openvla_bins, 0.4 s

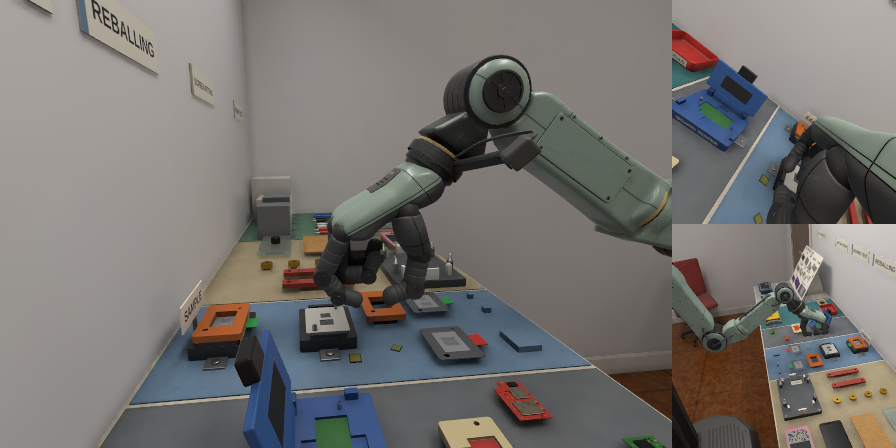R 42 94 405, 1 97 23, -100 3 -6, 10, tips 22 36 129, 23 77 131, 8 52 89, -14 49 80. Base. Camera 234, -2 -98 -20

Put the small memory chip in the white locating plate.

128 127 133 108 128 126 21 128 128 128 128 128 128 128 128 128 128 128 128 128 128 128
